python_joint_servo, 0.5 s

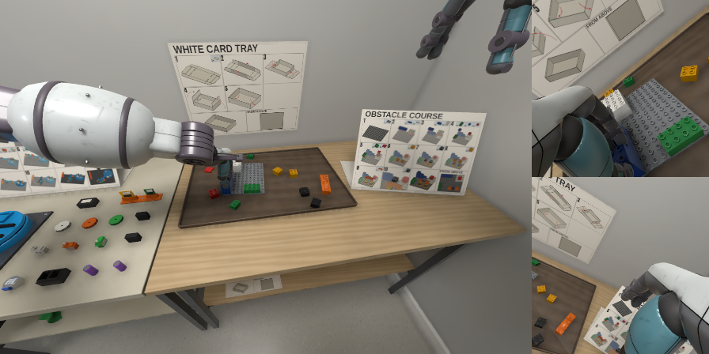R joints 134 63 -55 119 -94 106 -129, 600 -296 468, 0 0 -100, 100 0 0, 119, tips 21 -14 152, 30 130 154, 6 130 155. L joints 144 48 -123 122 51 -62 89, 717 161 74, 3 1 -100, -100 -3 -3, 25, tips 21 -36 153, 29 -82 154, 6 -82 154. Torso joints 347. Base. Head 2 41. Camera 245 2 505, 75 2 -66, 3 -100 0
right.servo_j([2.347, 1.107, -0.960, 2.069, -1.646, 1.844, -2.250])
right.gripper.move(0.119)
right.move_thumb(0.021, -0.014, 0.152)
right.move_index(0.030, 0.130, 0.154)
right.move_middle(0.006, 0.130, 0.155)
left.servo_j([2.514, 0.834, -2.154, 2.123, 0.890, -1.077, 1.562])
left.gripper.move(0.025)
left.move_thumb(0.021, -0.036, 0.153)
left.move_index(0.029, -0.082, 0.154)
left.move_middle(0.006, -0.082, 0.154)
torso.move(0.347)
base.move(0.000, 0.000, 0.000)
head.move(0.032, 0.720)

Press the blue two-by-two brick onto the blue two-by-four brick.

left.servo_j([2.518, 0.835, -2.151, 2.124, 0.899, -1.081, 1.558])
left.gripper.move(0.037)
left.move_thumb(0.021, -0.029, 0.153)
left.move_index(0.029, -0.089, 0.154)
left.move_middle(0.006, -0.088, 0.154)
